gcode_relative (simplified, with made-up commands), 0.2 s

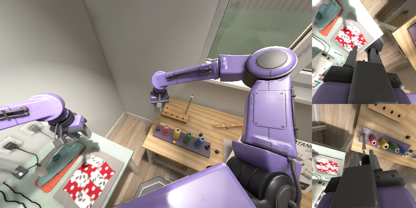R 488 -165 290, 0 0 -100, -19 -98 0, 32. L 420 228 330, 0 0 -100, -9 -100 0, 40. Base. Camera 124 -24 782, 62 -21 -76, -31 -95 0

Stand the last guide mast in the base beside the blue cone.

T1 G91 G1 X0.2 Y-1.2 Z10.4
